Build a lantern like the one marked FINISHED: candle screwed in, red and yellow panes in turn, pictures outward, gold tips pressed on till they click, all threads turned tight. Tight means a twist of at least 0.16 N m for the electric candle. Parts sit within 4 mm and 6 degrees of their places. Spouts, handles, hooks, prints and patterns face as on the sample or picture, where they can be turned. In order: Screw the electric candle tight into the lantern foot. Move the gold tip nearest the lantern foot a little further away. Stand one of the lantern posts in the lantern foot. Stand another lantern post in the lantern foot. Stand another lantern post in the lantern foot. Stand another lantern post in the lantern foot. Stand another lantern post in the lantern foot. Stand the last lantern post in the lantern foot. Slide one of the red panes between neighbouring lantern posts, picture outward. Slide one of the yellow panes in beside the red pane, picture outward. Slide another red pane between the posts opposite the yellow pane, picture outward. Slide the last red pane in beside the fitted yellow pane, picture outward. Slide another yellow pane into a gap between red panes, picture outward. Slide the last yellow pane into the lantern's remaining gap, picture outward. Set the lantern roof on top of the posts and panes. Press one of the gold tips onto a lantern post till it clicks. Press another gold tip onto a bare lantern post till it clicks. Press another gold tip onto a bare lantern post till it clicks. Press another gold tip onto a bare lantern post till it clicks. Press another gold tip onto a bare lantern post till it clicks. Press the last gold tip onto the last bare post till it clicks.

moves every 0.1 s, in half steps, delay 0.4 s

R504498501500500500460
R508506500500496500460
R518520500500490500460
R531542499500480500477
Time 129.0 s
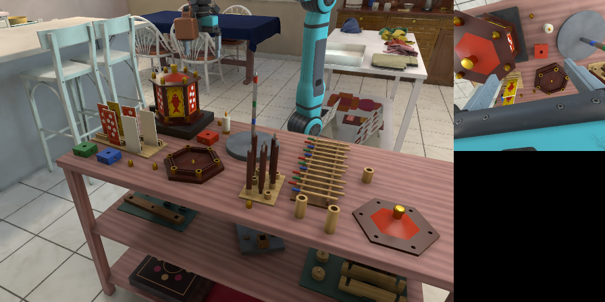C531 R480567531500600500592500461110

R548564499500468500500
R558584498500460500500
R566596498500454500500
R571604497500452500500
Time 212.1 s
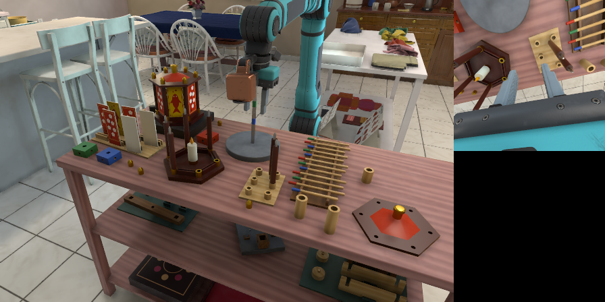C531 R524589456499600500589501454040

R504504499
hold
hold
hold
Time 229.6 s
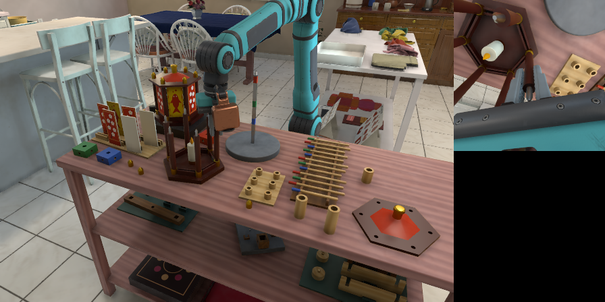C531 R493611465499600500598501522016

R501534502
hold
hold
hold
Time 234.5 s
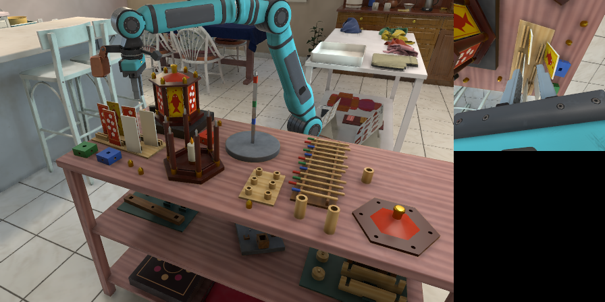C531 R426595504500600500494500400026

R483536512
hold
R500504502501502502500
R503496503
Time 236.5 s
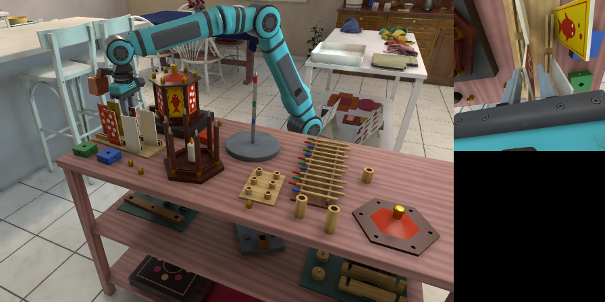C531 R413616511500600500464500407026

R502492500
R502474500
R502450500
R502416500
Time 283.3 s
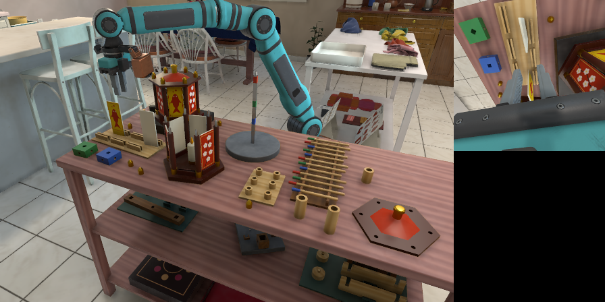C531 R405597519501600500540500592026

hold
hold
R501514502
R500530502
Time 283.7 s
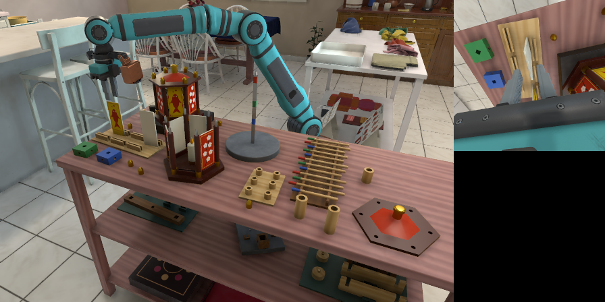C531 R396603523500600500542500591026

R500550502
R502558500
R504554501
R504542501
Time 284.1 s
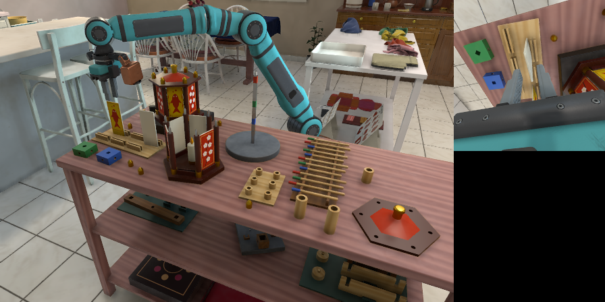C531 R396604523500600500542500591026

R502524500
hold
hold
hold
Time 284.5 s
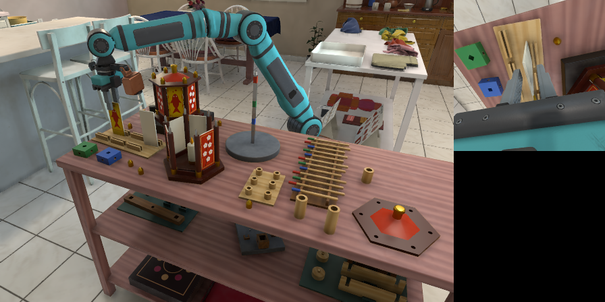C531 R396614523500600500542500591026

R504496501500500500474
hold
hold
R502496500
R502484500
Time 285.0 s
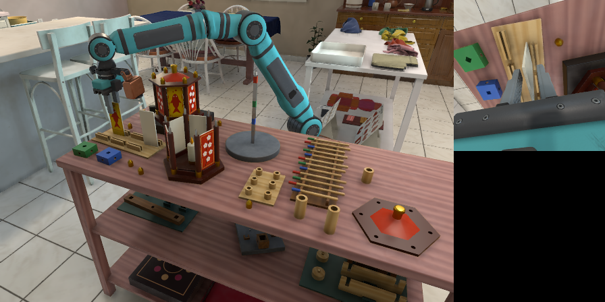C531 R396616523500600500542500591026

R502464500
R505434495
R510404484
R520392460500498500500
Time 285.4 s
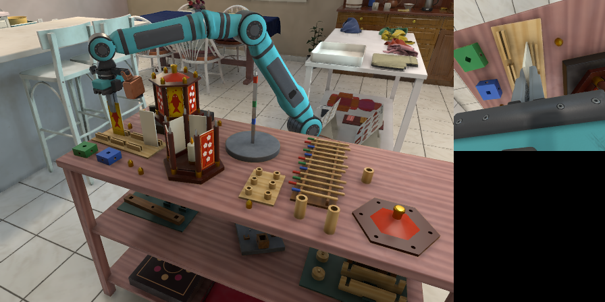C531 R396616523500600500542500591003

R532396429500496500500
R544412404500494500500
R554430388500492500500
R562440379500492500500
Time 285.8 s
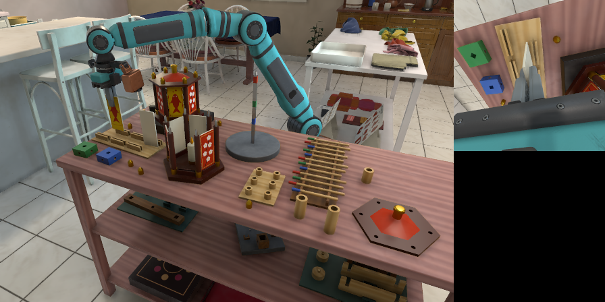C531 R396608522500600500542500591003

R567448378500490500500
R572450380498492500500
R578450383498492501500
R585450387498492500500
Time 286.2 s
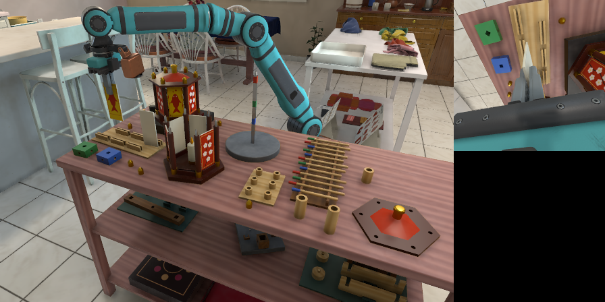C531 R402593509500600500540500592003

R592450393500490500500
R597452398500490500500
R602450403500492500500
R608450411498492500500
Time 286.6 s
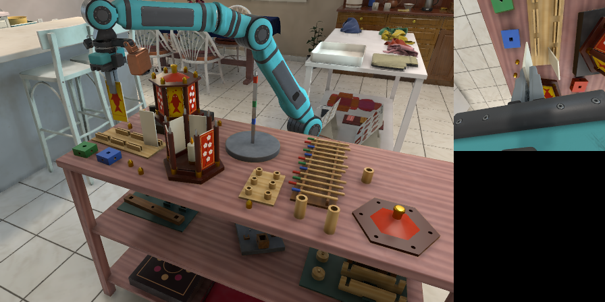C531 R413585489500600500535500594003

R613450416498492500500
R618456422498490500500
R623462425500492500500
R626470430500492500500
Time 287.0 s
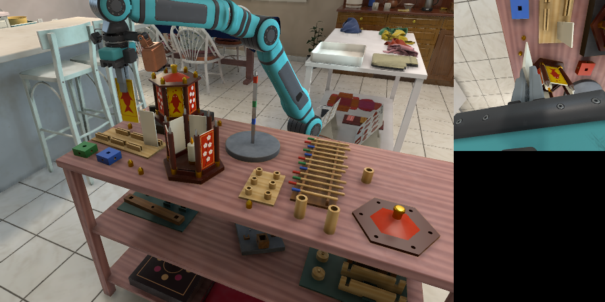C531 R428577471500600501530500595003

R625478434500492500500
R610498444
R584526459498494500500
R553562476
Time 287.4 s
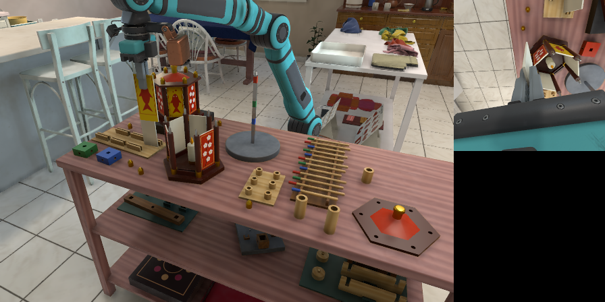C531 R447570458500600500526500597003

R528598488
R511622497
R504636501500500500500
R501630502
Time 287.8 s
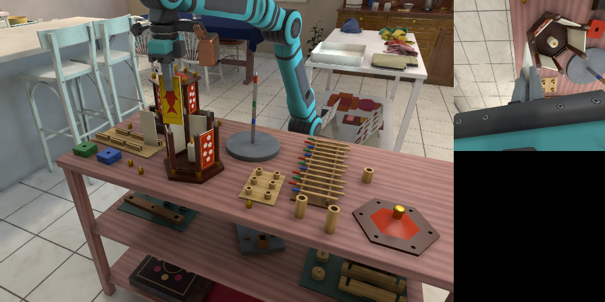C531 R465570448499600500522500598003

R503612503
R503580503
R504544501
hold
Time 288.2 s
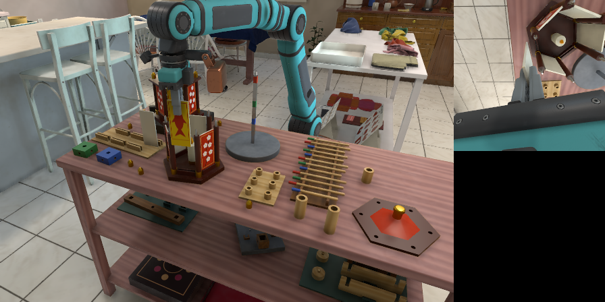C531 R468588446500600500521500598003

hold
hold
R503500511
R505502520
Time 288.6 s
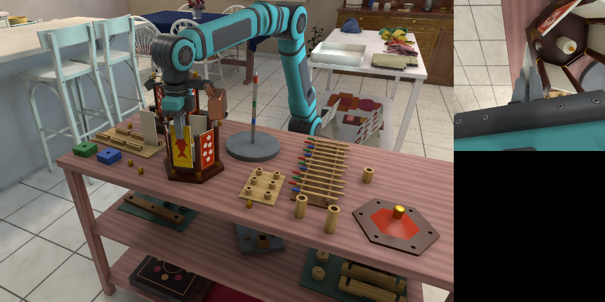C531 R469604447500600500521500598003

R506506526
R508506527
R507514522
R506518518
R503522511
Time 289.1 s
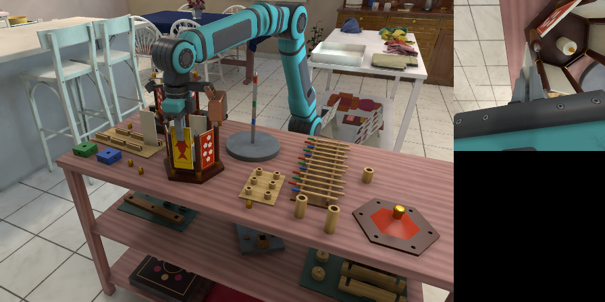C531 R469605448500600500521500598003

R503522505
hold
R504506501
hold
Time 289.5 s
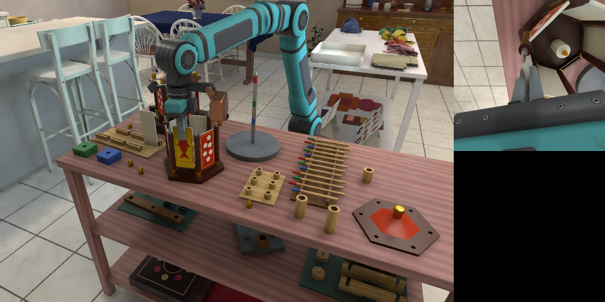C531 R469607451500600500521500598003

hold
R502506500
R502514500
R502520500
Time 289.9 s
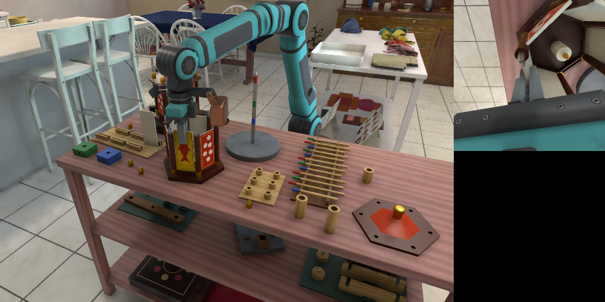C531 R470611452500600500521500598003

R502518500500500500512
hold
hold
hold
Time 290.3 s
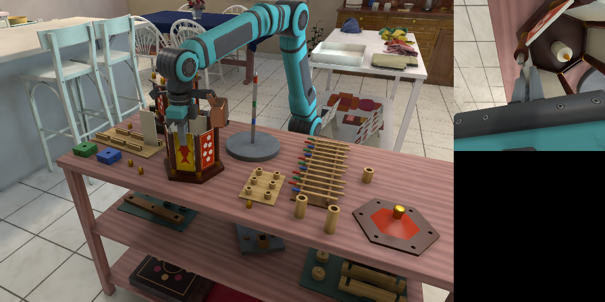C531 R470612452500600500521500598003

R501494502
R501478502
R502454500
R504420501
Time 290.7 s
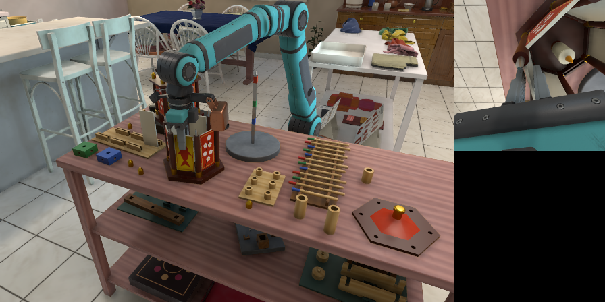C531 R470614452500600500521500598015

R501394502500500500511
R495386513
R483396527500502500500
R463422553500504500500
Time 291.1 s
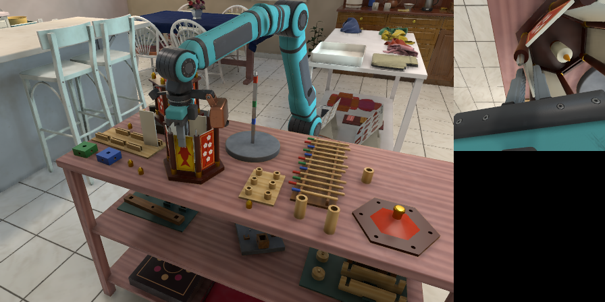C531 R469611452500600500521500598015

R444450579500508500500
R428480600500510500500
R422502609500510500500
R420514610500510500500
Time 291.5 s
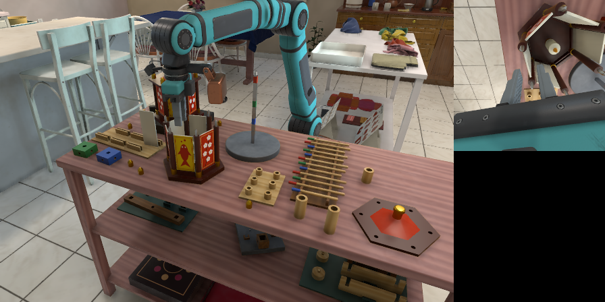C531 R468593454500600500521500598026

R418516610501510502500
R419518612501510502500
R419520612501510502500
R420522610500510500500
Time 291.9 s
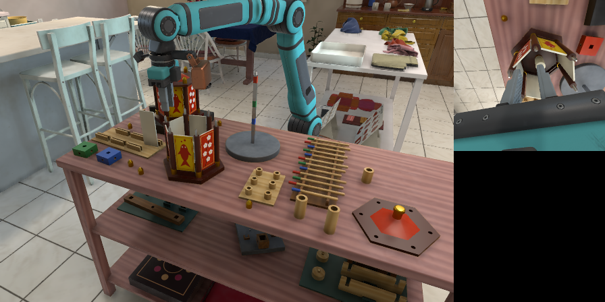C531 R456590470501600500526500596026

R425530603500510500500
R441542582
R462548557
R480536530501502502500
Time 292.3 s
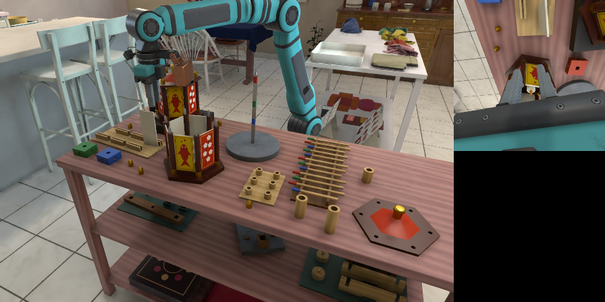C531 R444593485500600500531500595026

hold
R499504506
hold
hold
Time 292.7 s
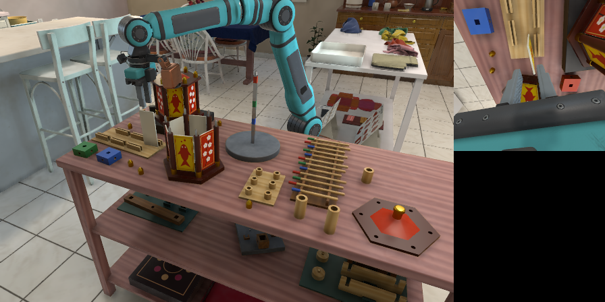C531 R432601500500600500535500594026

hold
R503514503500502500500
R503530505
R501550504
R501560502
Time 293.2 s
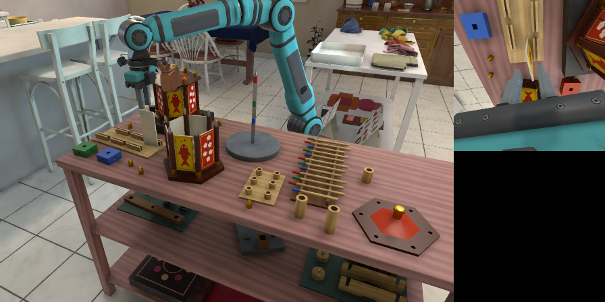C531 R431603502500600500536500593026

R502556500
R504546501
R504524501
R504510501
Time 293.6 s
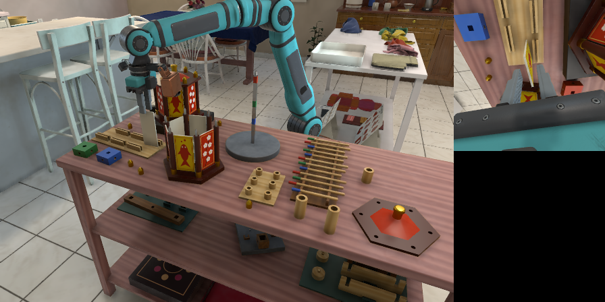C531 R431608502500600500536500593026

hold
hold
R502496500500500500474
hold
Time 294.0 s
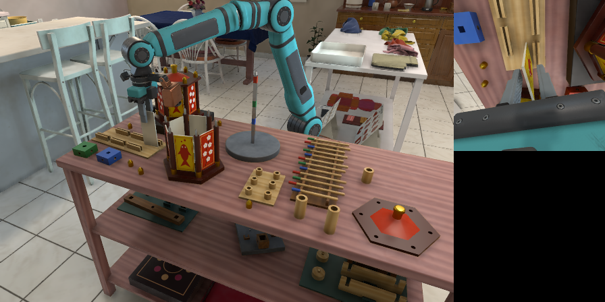C531 R431616502500600500536500593026

hold
hold
R502486500
R502466500
R508436502500502500500
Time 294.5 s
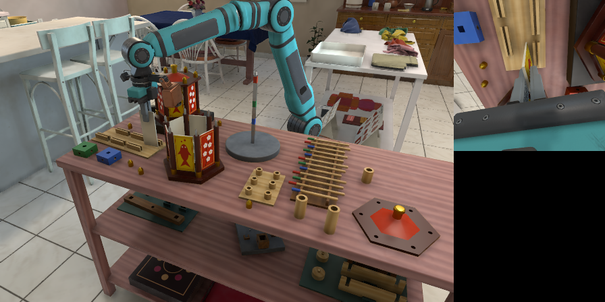C531 R431616502500600500536500593003

R517408504500506500500
R538390505500512500500
R564386507500520500500
R588394509500528500500
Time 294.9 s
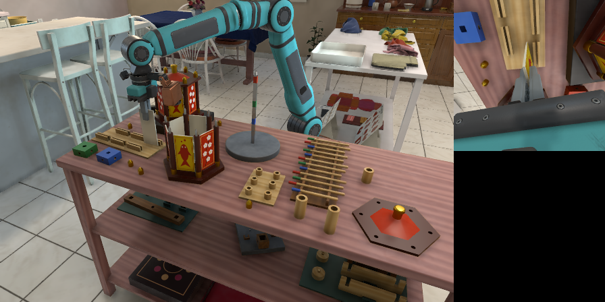C531 R431613502500600500536500593003

R605404509500534500500
R616412506500538500500
R620418496500540500500
R620420488500542500500
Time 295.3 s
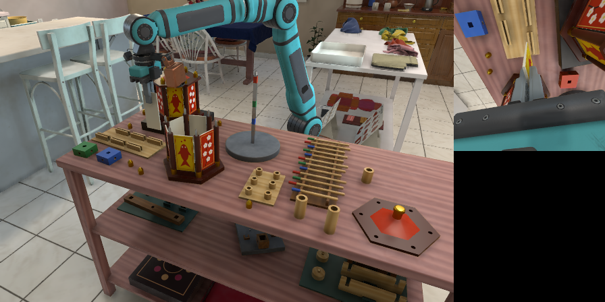C531 R438597503500600500543500590003

R619420475498542500500
R617428460498544500500
R614440445498546500500
R612452428500546500500
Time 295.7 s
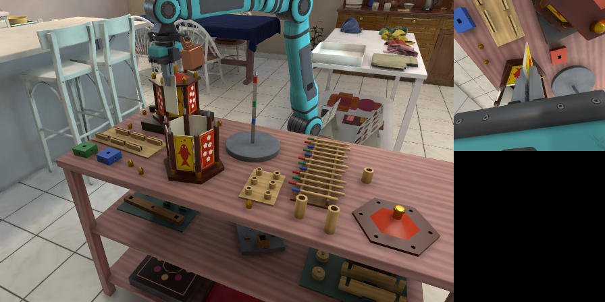C531 R456583503500600500562500579003

R607464415500546500500
R598474409500544500500
R588486410498542500500
R568508424498534500500
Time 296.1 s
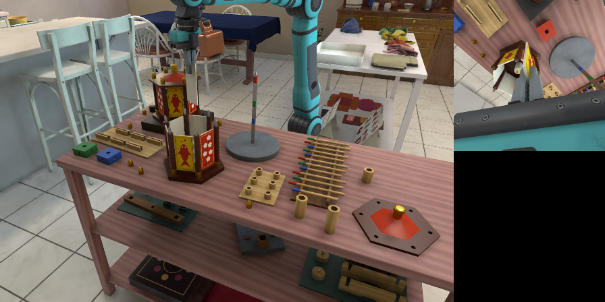C531 R475572496499600500580500560003

R548536446498524500500
R528570470
R513602487498506500500
R507622498
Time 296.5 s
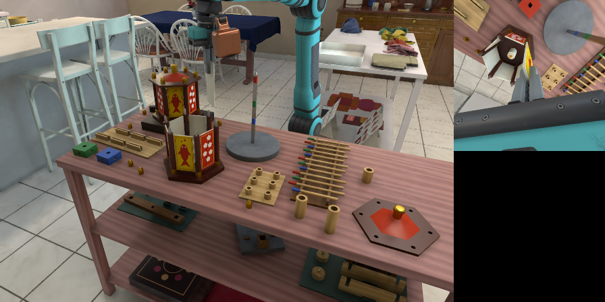C531 R491568482499600500592500538003

R502632500
R502626500500500500500
R502610500
R504578501
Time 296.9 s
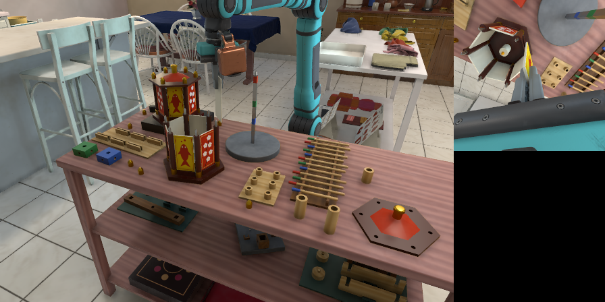C531 R495580476500600500595500531003

R503542503
hold
hold
R502498500
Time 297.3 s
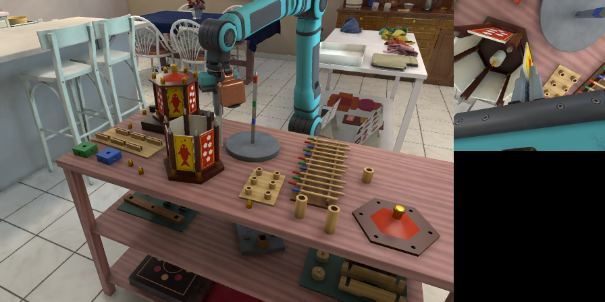C531 R495601476500600500595500531003

hold
R500498500
R494500499
R486502497
R481504495
R479506495
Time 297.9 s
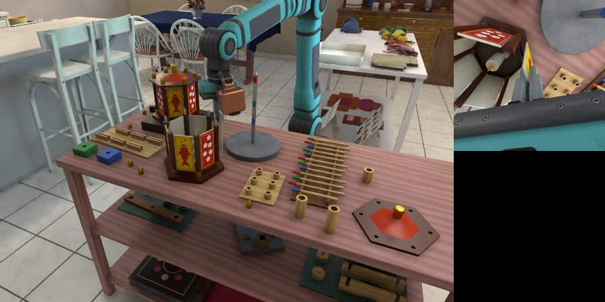C531 R495604476500600500595500531003

R481508495
R483510496
R488512497
R494516499
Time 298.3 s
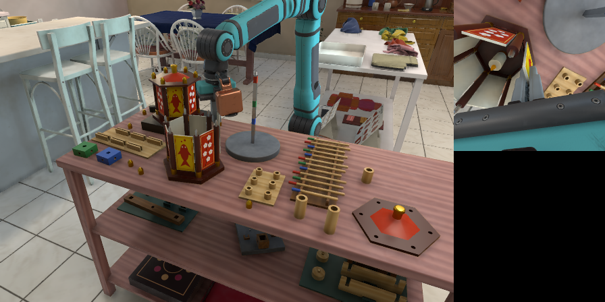C531 R493605475500600500595500531003

R500518500
R502520500
hold
hold
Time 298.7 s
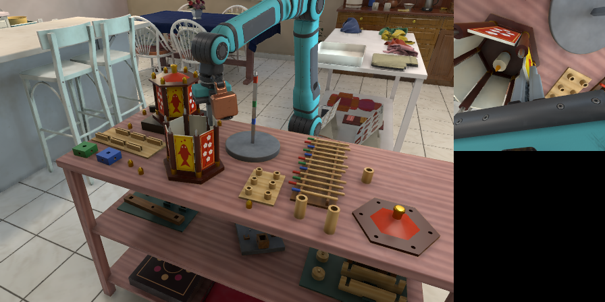C531 R490607474500600500595500531003

hold
hold
R501506502
R501514502
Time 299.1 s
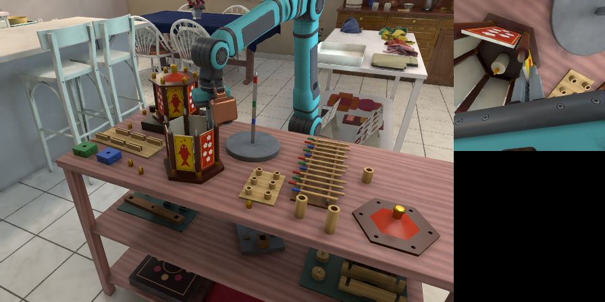C531 R490610474500600500595500531003

R502520500
R502518500500500500512
R502512500
hold
hold
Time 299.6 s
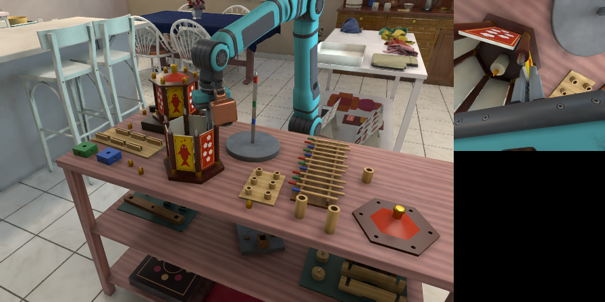C531 R490612475500600500595500531003

R502494500
R502476500
R502452500
R504420499
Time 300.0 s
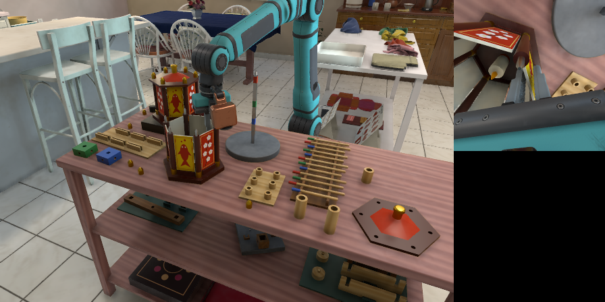C531 R490614474500600500595500531015

R512400495500500500540
R533404481500502500500
R560422465500504500500
R589454446500506500500
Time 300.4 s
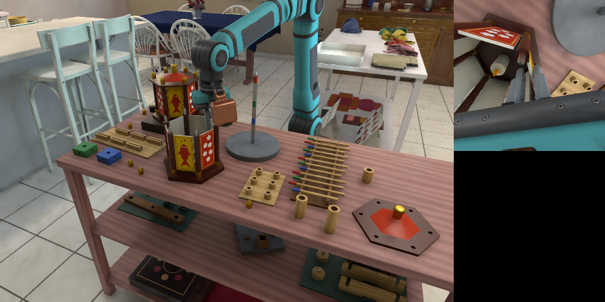C531 R490610474500600500595500531015

R609480432500508500500
R619502426500508500500
R621514425500508500500
R621520425500508500500
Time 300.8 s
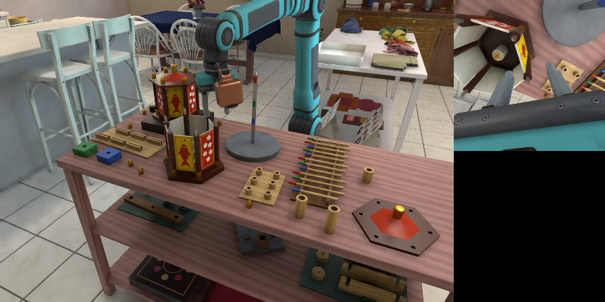C531 R495596471500600500596500529055

R621524425498508500500
R622524423498508500500
R621526425498508500500
R621524425498508500500
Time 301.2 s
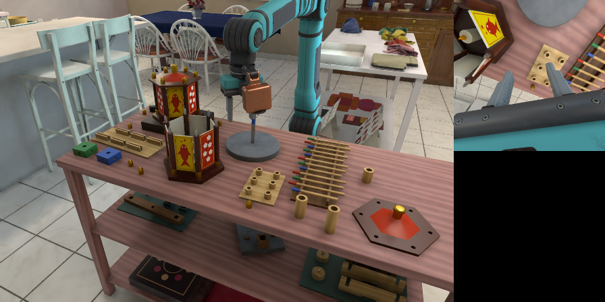C531 R514596459500600501597500525055

R621526425500508500500
R621524425500508498500
R621526425500508498500
R619524424499508498500
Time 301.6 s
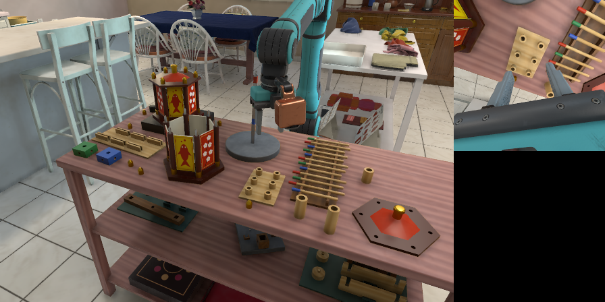C531 R534601446499600500598501520055

R619524424498508500500
R619524426498508500500
R621524426498508500500
R619524426498508500500
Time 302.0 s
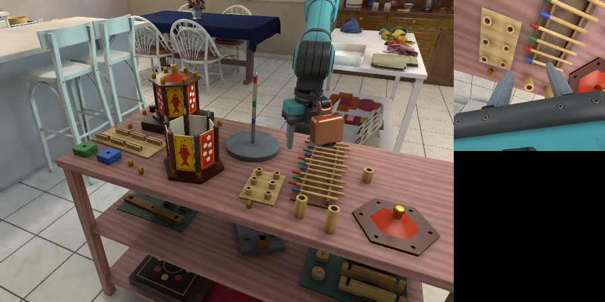C531 R554605433500600501599500516055

R619524424498508500500
R619524424500508498500
R619524424500508498500
R616528427
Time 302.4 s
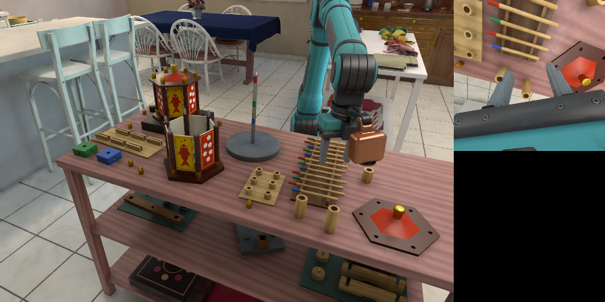C531 R574609421499600500599501511055

R609534432498506500500
R587544447498506500500
R561550461
R531540481
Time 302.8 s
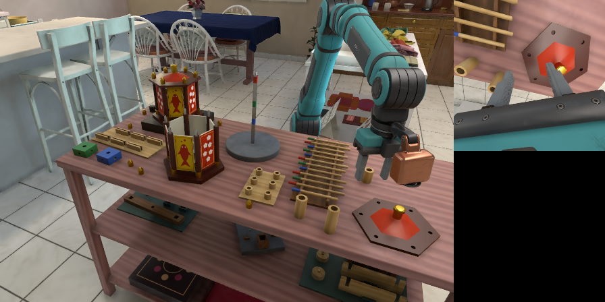C531 R594614408500600501600500507055

R512520493
hold
R501498502
hold
